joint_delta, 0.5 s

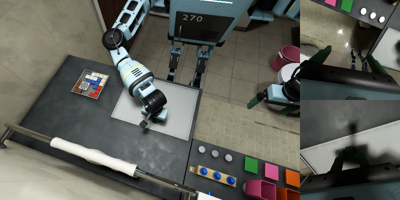R joints 92 24 -85 74 74 -84 59, 564 -146 49, 0 -1 -100, -16 -99 1, 40. L joints 116 49 -87 98 -85 96 -131, 508 271 252, 0 0 -100, 0 -100 0, 110. Torso joints 459. Base. Camera 824 -93 803, -43 -12 -90, -21 98 -2

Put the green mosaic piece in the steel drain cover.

R485493497486490515496500 B500500500
